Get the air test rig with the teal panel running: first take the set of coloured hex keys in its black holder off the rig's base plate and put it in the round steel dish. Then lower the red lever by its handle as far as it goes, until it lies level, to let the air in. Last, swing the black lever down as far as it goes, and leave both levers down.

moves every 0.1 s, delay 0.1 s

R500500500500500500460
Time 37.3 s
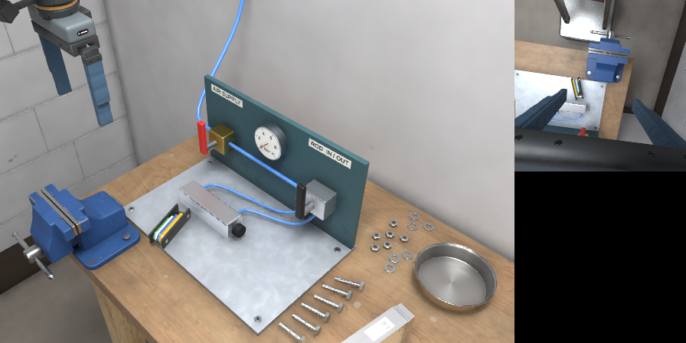C540 R422625442500600501429499570128e383545344

R504507498501499499460
R509518496502497498460
R516530493503495497500
R522540491505494495461
R526546489506494495500
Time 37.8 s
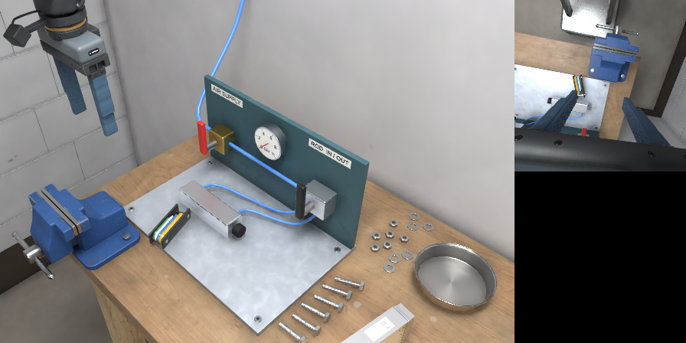C540 R427634440502600504425499567078e383545343

R527547489506493495500
R527548489506493495500
R526548489506493494500
R524548490507493494500
R523550491507493495500
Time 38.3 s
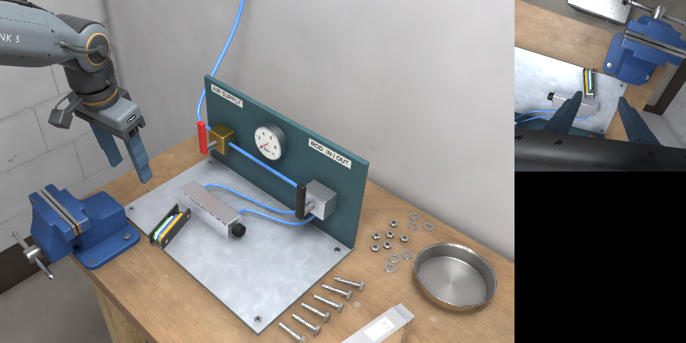C540 R441659435510598516418499557070e386545341

R519546492507493495500
R516543495507493495500
R510534497506494496500
R506527499505495497500
R502516499503497498500
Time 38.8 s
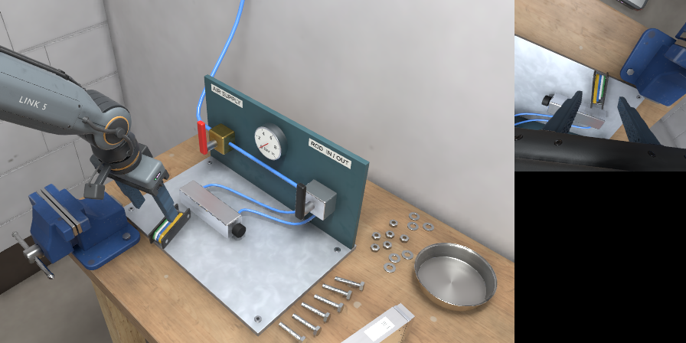C540 R449681432514595528412500547070e391547345

R501507500
R500501500501500499500
R500500500
R499500500500500500500
hold
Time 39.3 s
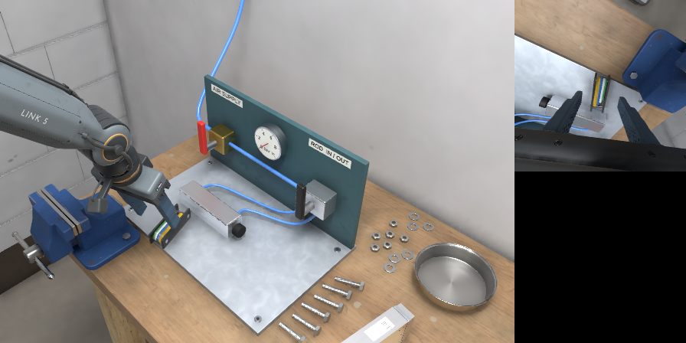C540 R449684432516594531411500545070e393547346

hold
R501505501
R502514501
R501523501500501500500
R500527501
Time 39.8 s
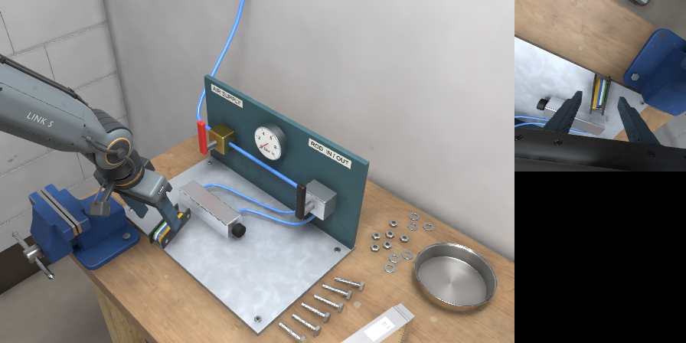C540 R450688432515594530411500545070e394548348

R500524501
R500519500500500500460
R500512499500500500460
R500507500500500500460
R500504500
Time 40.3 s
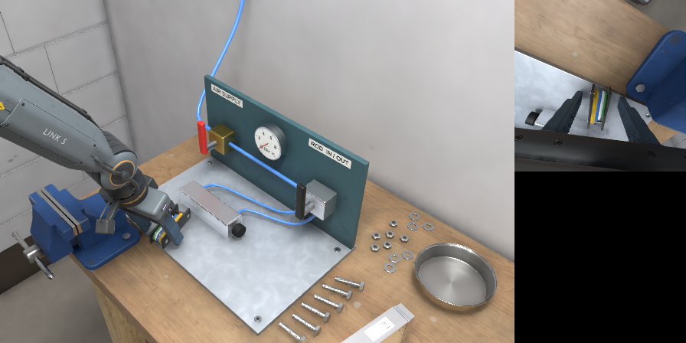C540 R450698433516594530411500546058e399551355

R500502500500500500460
R500500500500500500464
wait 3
R502487497
R505473493
R513463483
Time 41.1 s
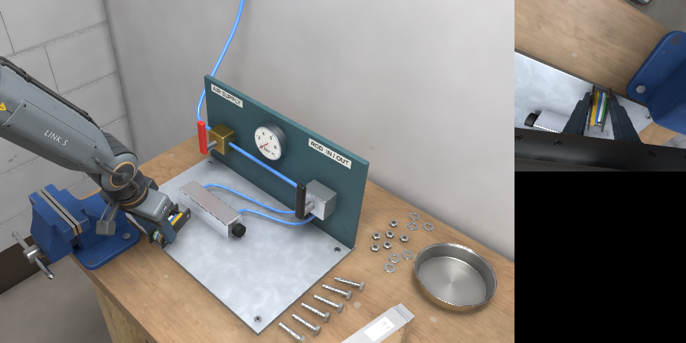C540 R450697432515594530411500546036e399551354

R521462474
R529465466500503500500
R534471463500507500500
R539478461500511500500
R542481460500513499500
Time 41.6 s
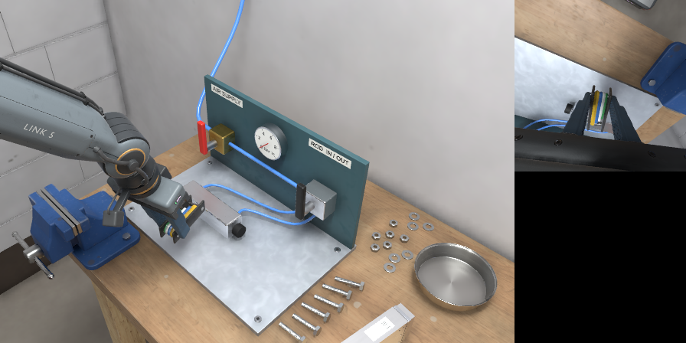C540 R462680419516594530413499549036e393546339

R545486462499514499500
R547489463499515499500
R549492467500515499500
R551493469500514499500
R554495472499514499500
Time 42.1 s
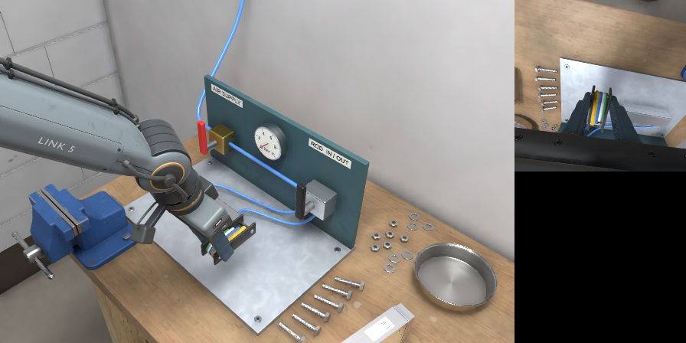C540 R485672400523594525428499569036e396545334

R556497475499515499500
R557498480500515499500
R558499484500514499500
R560500489500514499500
R560501493500514499500
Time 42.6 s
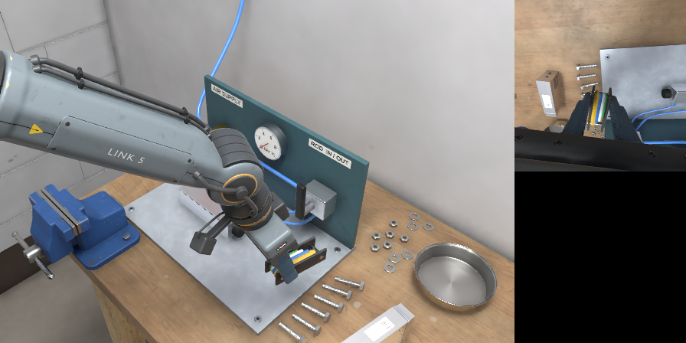C540 R514671388528594518447499585036e411550337

R560502497500515499500
R560503501500514499500
R560505506500512498500
R559506509500509498500
R558506514500506498500
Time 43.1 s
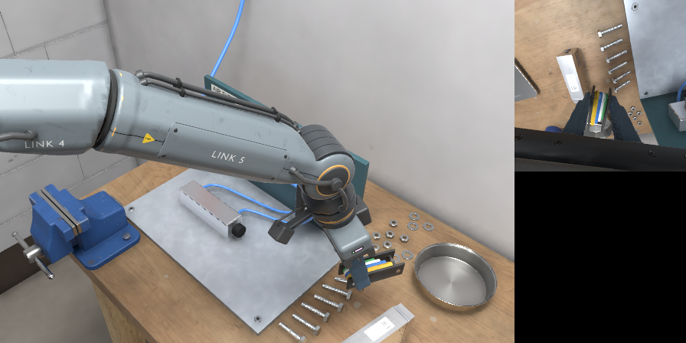C540 R544672387531594511469500595036e432563343

R557508517500502499500
R556510520
R553511521
R548512521
R541514520
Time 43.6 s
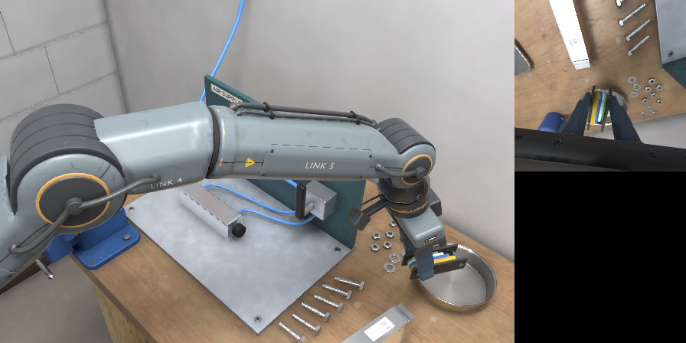C540 R573676395532594509474500597036e454587351

R528515515
R518514510
R509509505
hold
hold
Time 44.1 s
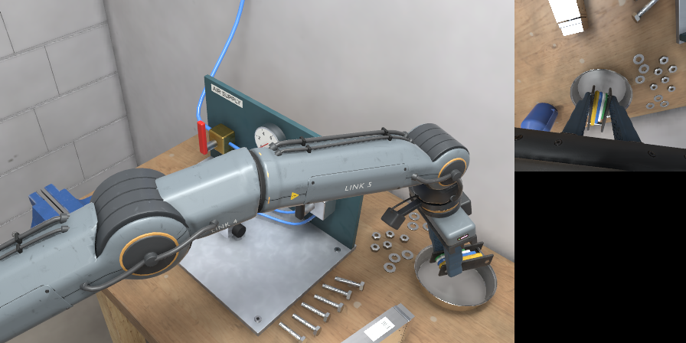C540 R586683402532594509474500596036e465611356

hold
R500510502
R501521504
R501530503
R500528501
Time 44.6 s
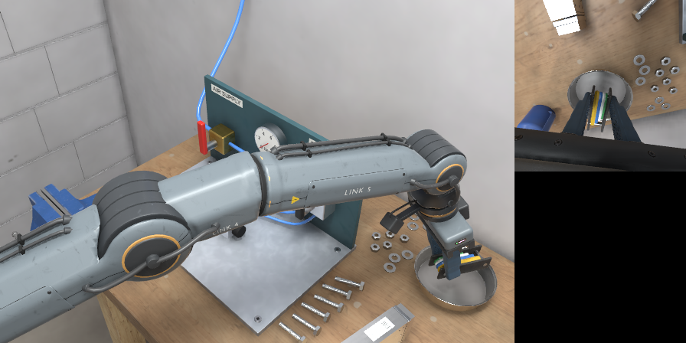C540 R586688403532594509474500596036e466613357

R500524500
R500518500
R500508500
hold
hold
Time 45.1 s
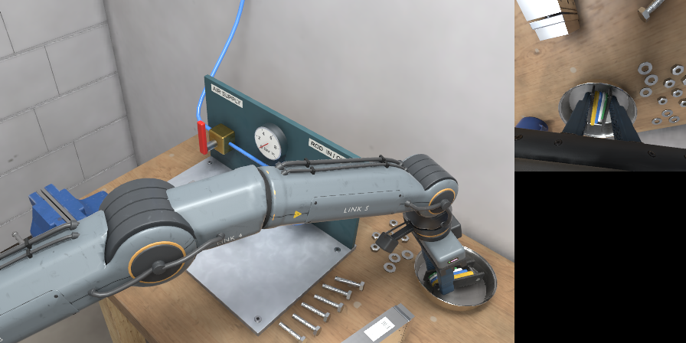C540 R587698403533594509474500596036e467615357

R500500500
hold
hold
hold
R500499500
hold
hold
hold
R500500500500500500519
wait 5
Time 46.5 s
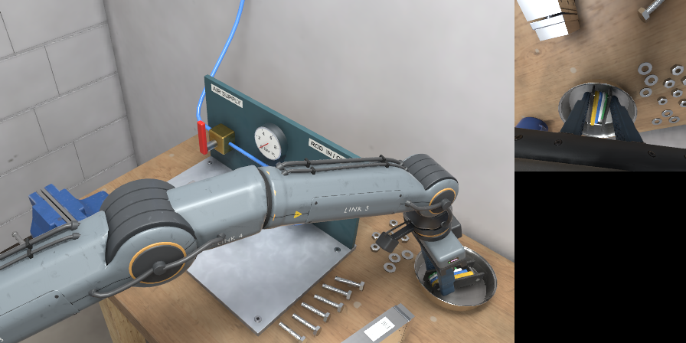C540 R587698403532594509474500596055e467616357

R500497500
R500487500
R499474501
R497460502
R495451503
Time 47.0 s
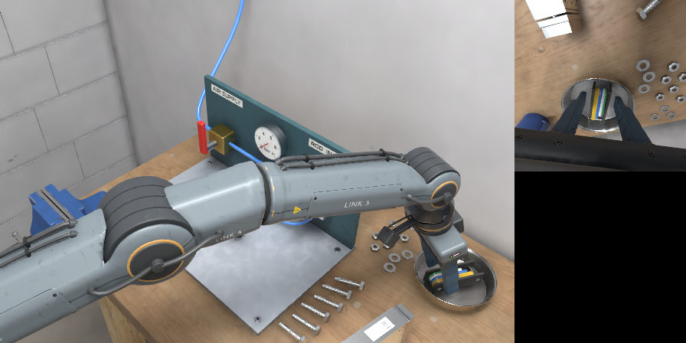C540 R586693403533594509474500596055e466614357

R492447505
R489446507
R485448510500501500500
R481450512
R476452516
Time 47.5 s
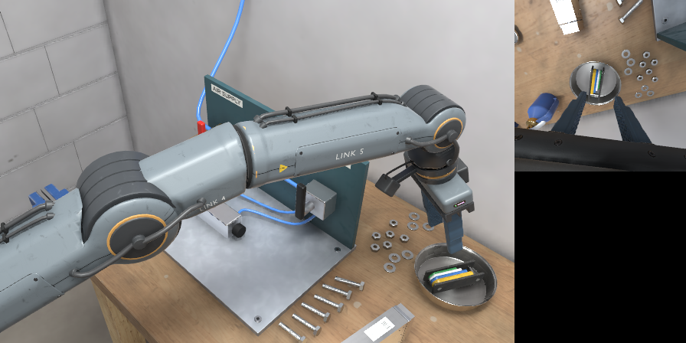C540 R582666406533594509474500597055e462604358

R472455517
R469461519499504502500
R465464522499508503500
R462470524499512504500
R457472524499515505500
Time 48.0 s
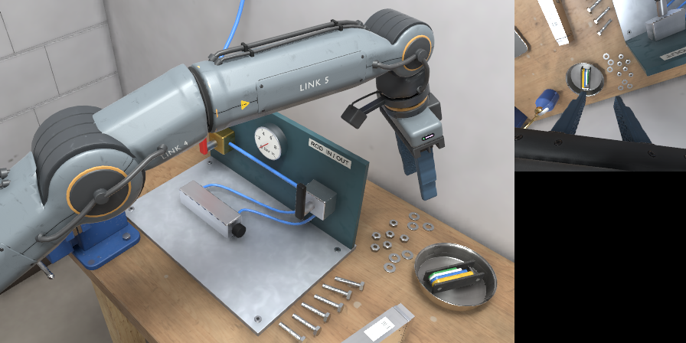C540 R567644416532595507479500598055e452591361

R456479526499516506500
R455483528500516506500
R453487528500515505500
R452490528501516505486
R452494529501516506500
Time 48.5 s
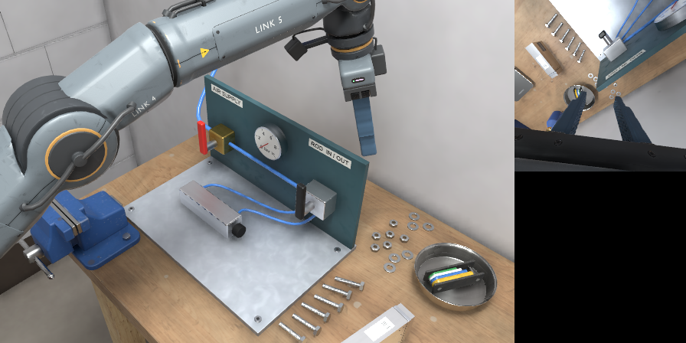C540 R544633429524597498507500600055e443586370

R452496529501516506500
R451499531501515506500
R451500530502515506500
R452503530502516505500
R453505529502516505500
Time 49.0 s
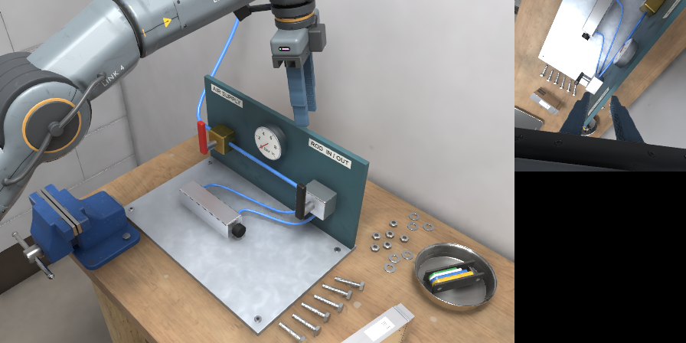C540 R518631445514599495535500594041e434582377

R453508530503515505500
R453510530503515505500
R453512530504515505500
R455517529504515504500
R456522528503513504500
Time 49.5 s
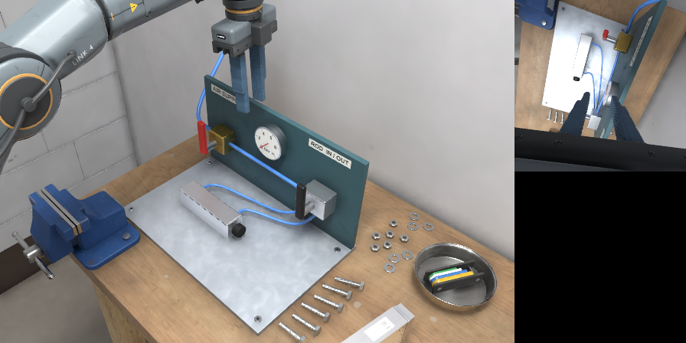C540 R494636460504600497559500580041e424578381

R459525527502509503500
R463534524502505502500
R468537520
R478538514
R485536510
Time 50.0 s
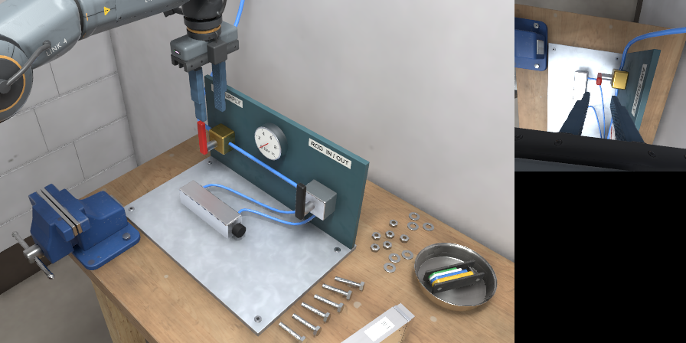C540 R473651473500600500571500571041e416575384

R492528504
R497519502500500500468
R500511500
R500507500
R500502500
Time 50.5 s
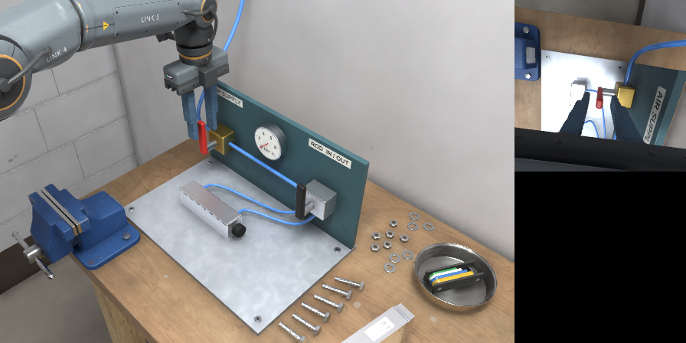C540 R469664475500600500571500571041e415577386

hold
hold
hold
hold
R496501506
R490503512
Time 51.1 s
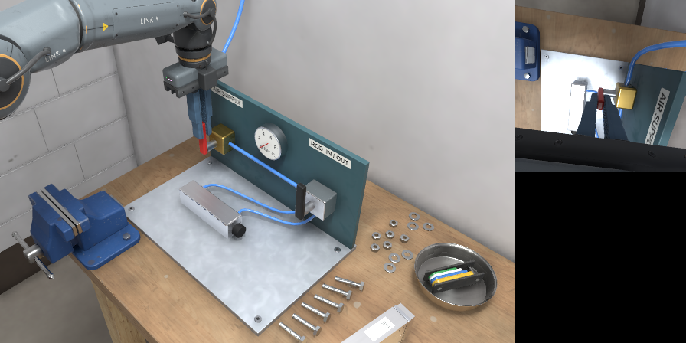C540 R469664475500600500570500571012e415576386

R483507518
R480512522
R480518522
R482521518501500503505
R485526516502500502504
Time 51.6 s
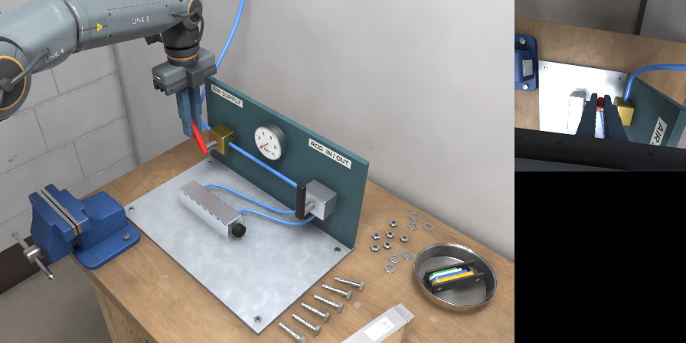C540 R462668482502600498570500571012e412580391

R489528512
R492528508
R495525505
R497520503
R498517502
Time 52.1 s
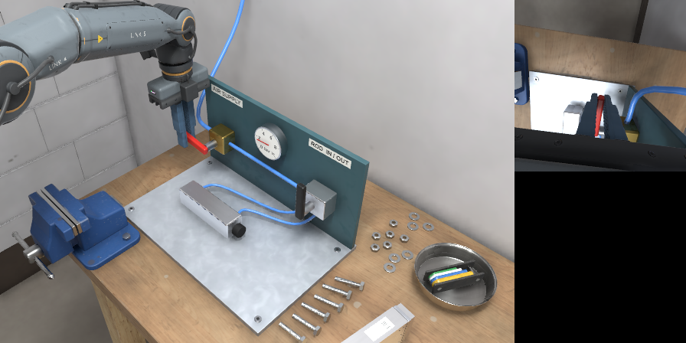C540 R458679486502600498570500571012e411584395

R498511502
hold
R499511501
hold
hold
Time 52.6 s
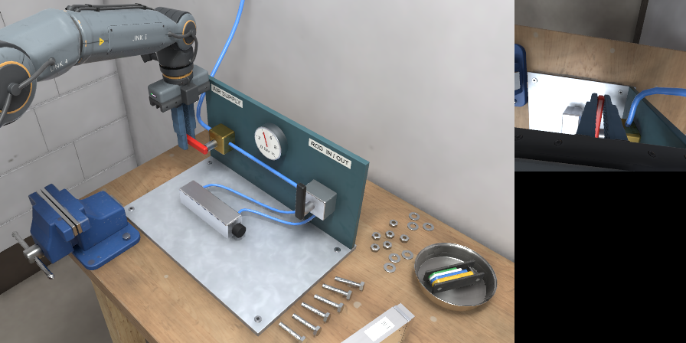C540 R458680486501600499570500571012e412584395

hold
hold
hold
hold
hold
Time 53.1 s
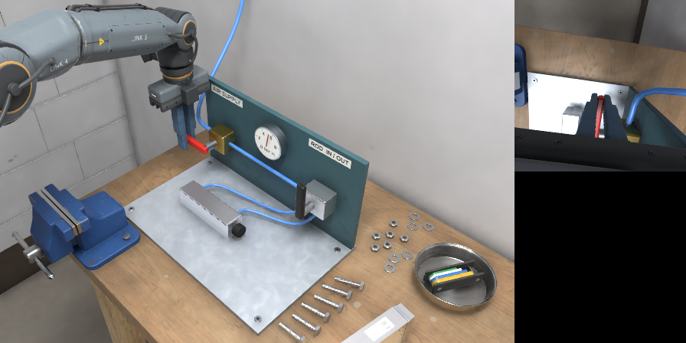C540 R458680486501600499570500571012e412584395

R499511501501500501514
R499507501
R499503501501500501524
R500501500
hold
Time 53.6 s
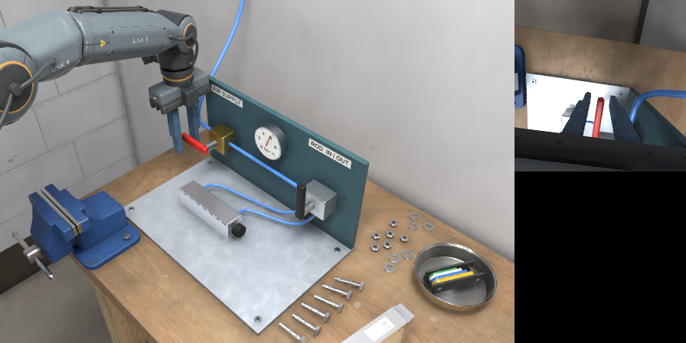C540 R458681486500600500570500571036e412584395

R500499500
R500498501
R500487500
R501475499
R508463492
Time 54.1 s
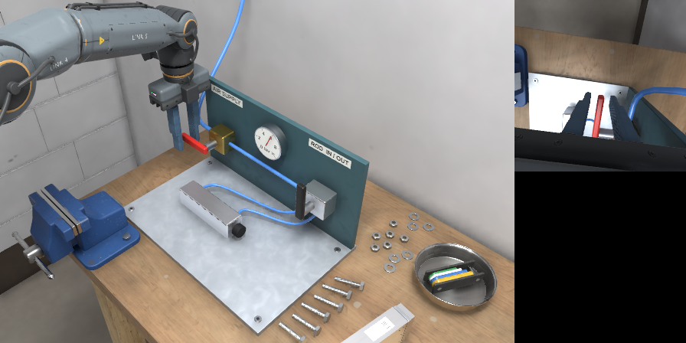C540 R458678486500600500570500571036e412583394

R516461484
R527467473
R533479467
R538488461
R539492460
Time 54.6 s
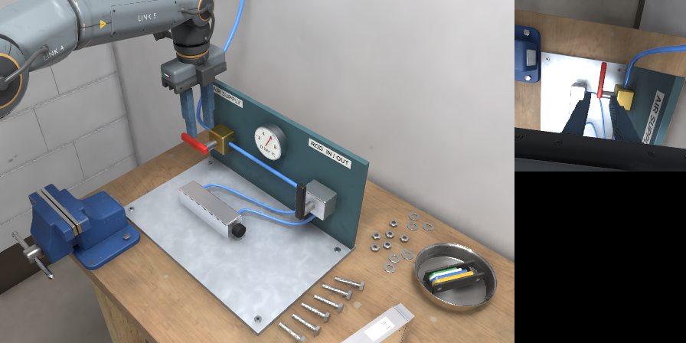C540 R470662474500600501570499571036e414576386

R539496461
R538499461
R538500461
R539500461
R539501461499501500500
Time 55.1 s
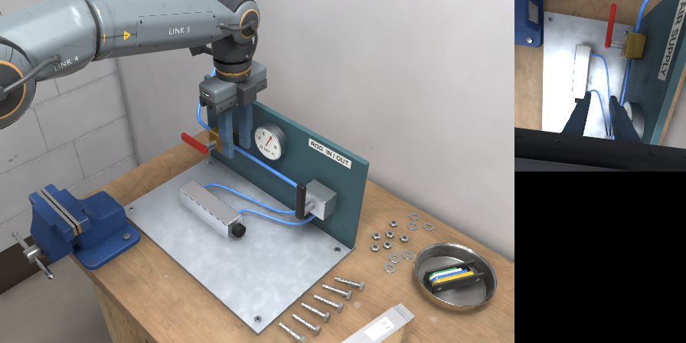C540 R490660454500600501570499571036e421572376

R539502461
R539503461
R538504461
R534504465
R530504470
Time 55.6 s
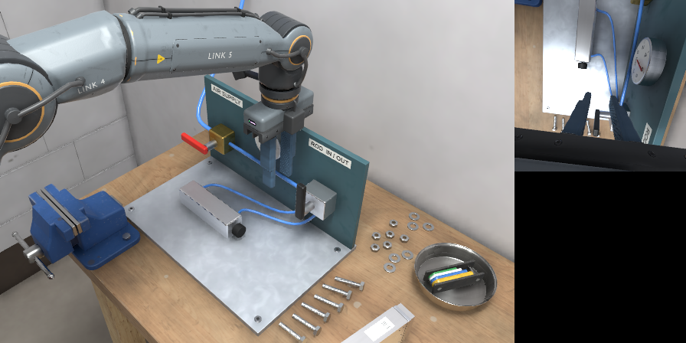C540 R510662434500600500571500571036e430572368

R521504479
R513505487500499500473
R507504493
R505503496
hold
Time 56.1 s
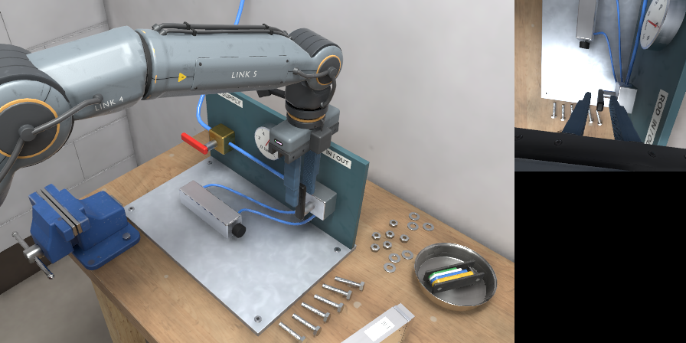C540 R519664425499600501570500571036e435574364

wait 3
R500500500499500500497
R500500500499500500505
hold
hold
R504501495
R509502491
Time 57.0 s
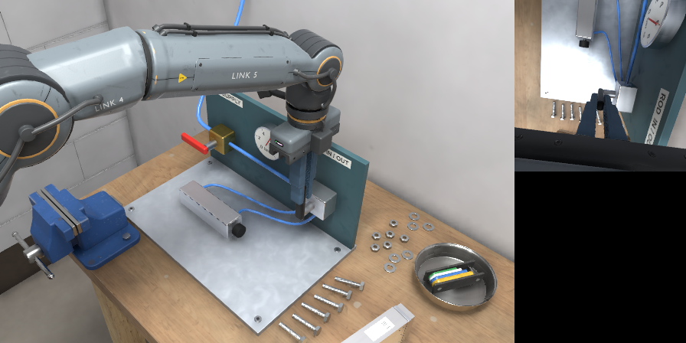C540 R519664425500600501570500571012e436574364

R515506485
R519511481
R518516481
R517519483
R513521486
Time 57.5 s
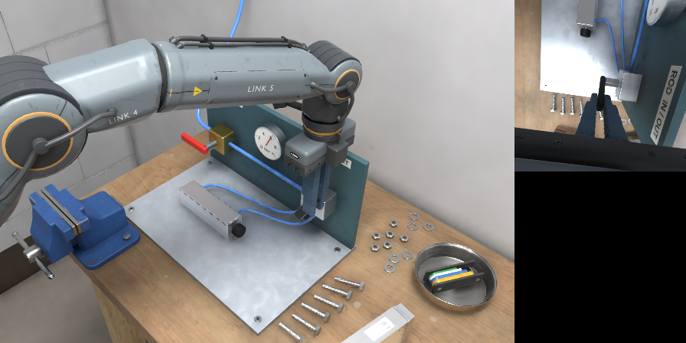C540 R526668418499600503570499571012e440577361

R509520490
R506518493
R504515495
R502511497
hold
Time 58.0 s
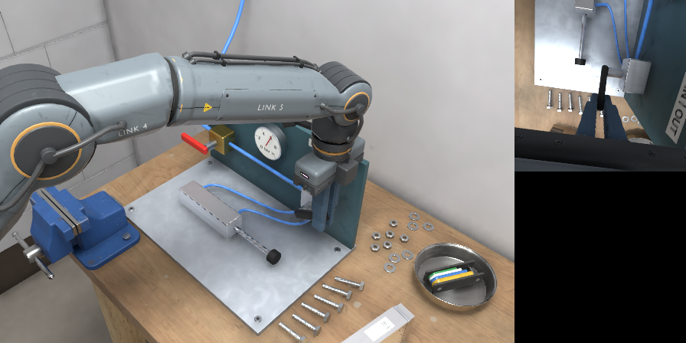C540 R529673416499600501570500571012e442579361

hold
R500505499499500499515
R500502499499500500524
hold
R500501500
R500501500
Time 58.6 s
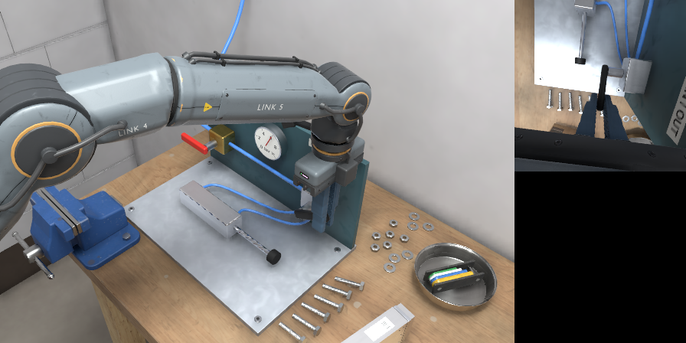C540 R529673416500600501570500571023e442579361

R500498500
R500489499
R499477499
R496464496
R492457493500500500540
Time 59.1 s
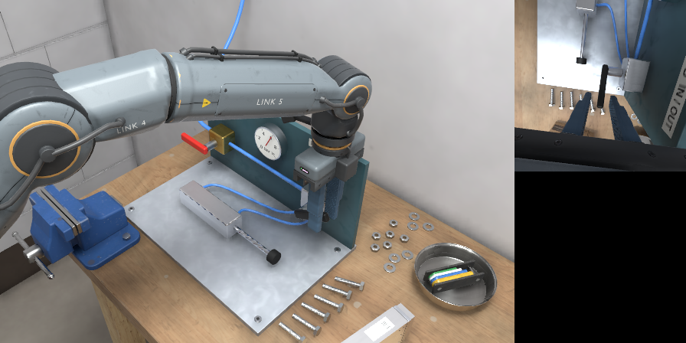C540 R529669415500600500570500571036e441578361

R486455489500500500540
R482458486500500500540
R479466483499500500540
R480474483499500500523
R482483486
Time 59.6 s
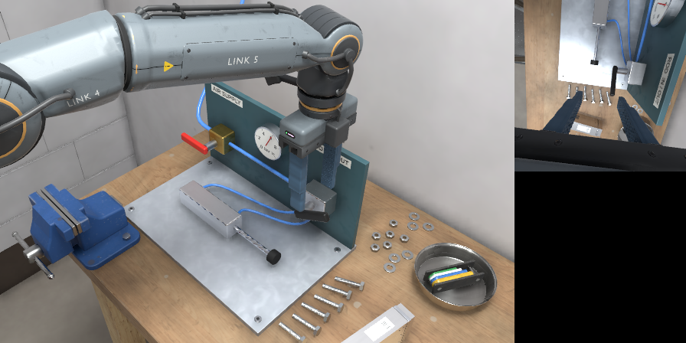C540 R522647409500600500570499571076e432567355

R486489489
R492495494
hold
hold
R500500500
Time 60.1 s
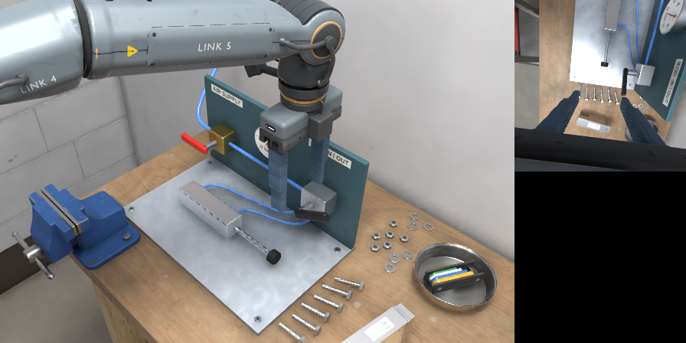C540 R516642404500600500570500571080e426561351

hold
hold
hold
hold
hold
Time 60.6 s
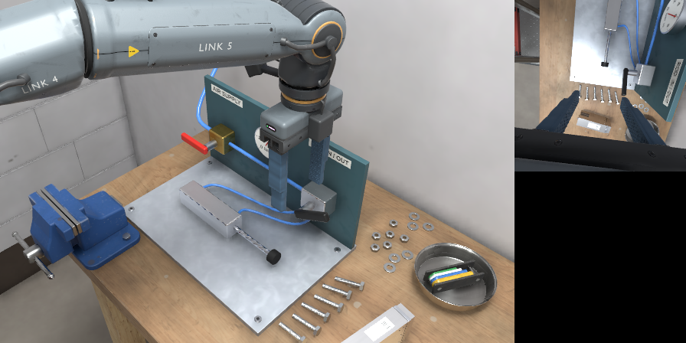C540 R516642404500600500570500571080e426561351

hold
hold
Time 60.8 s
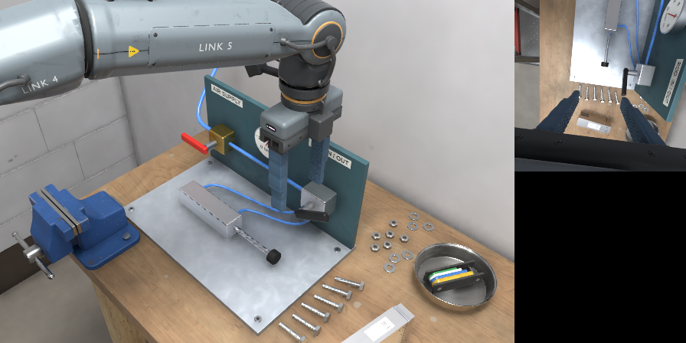C540 R516642404500600500570500571080e426561351

hold
hold
hold
hold
hold
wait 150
done
